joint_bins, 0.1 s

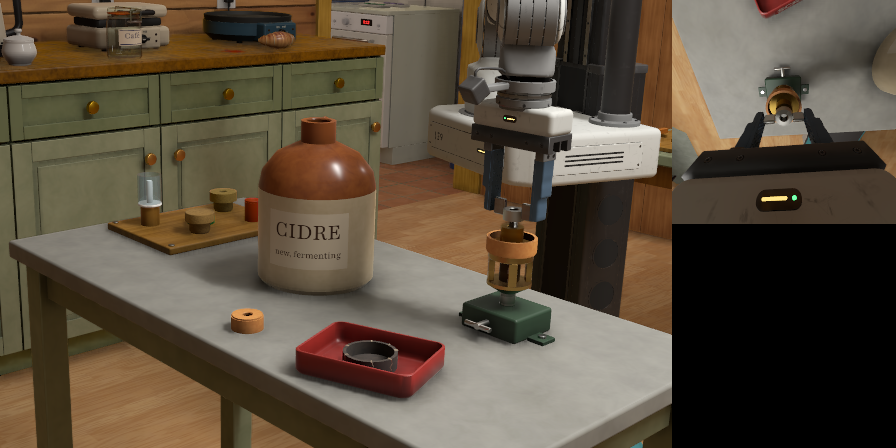R joints -57 56 60 0 64 -142, 443 588 158, 1 0 -100, 33 -94 0, 56. Torso joints 487. Camera 1135 1544 455, -41 -87 -27, -91 42 3

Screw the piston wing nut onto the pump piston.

128 128 128 128 128 148 115 128
